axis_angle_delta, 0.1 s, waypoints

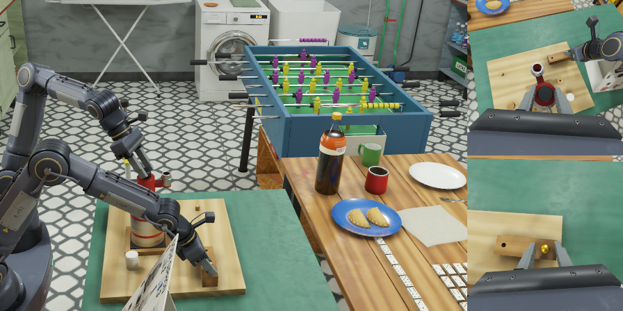R 647 -165 80, 53 9 -84, 17 -99 0, 38. L 477 35 279, 50 -20 -84, -37 -93 0, 38. Base. Camera 499 -1351 1041, 15 88 -46, 99 -14 5

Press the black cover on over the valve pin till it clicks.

right position: -0.1 0.1 0.0; gripper: 1.1
left position: -0.2 0.1 0.0; rotation: 0.29 0.20 0.94 0.7; gripper: 5.8
base: 0.0 0.0 0.0
